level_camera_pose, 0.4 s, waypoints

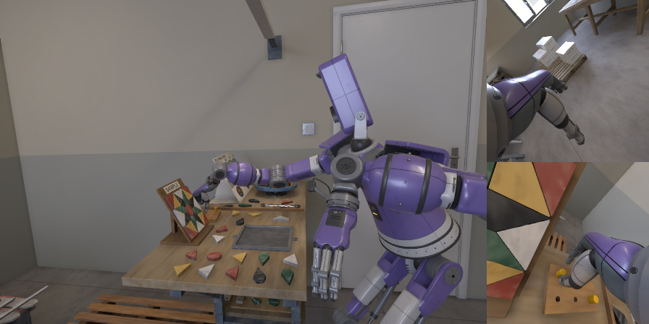R -224 422 1339, 0 100 0, -90 0 43, 17, tips 15 24 124, 15 70 125, 7 44 74, -10 40 66. L 156 322 539, 0 100 0, 53 0 85, 96, tips 15 12 123, 21 -106 124, 4 -106 125, -13 -107 122. Base. Camera 480, -1 15 99, 100 5 0
R444606585500600500410500543017t500500500i500500500m500500500r500500500 L539580385500600500553500585096t500500500i500500500m500500500r500500500 B500500500

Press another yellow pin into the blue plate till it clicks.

R444611585500600500410500543016t500501500i500499500r500501500
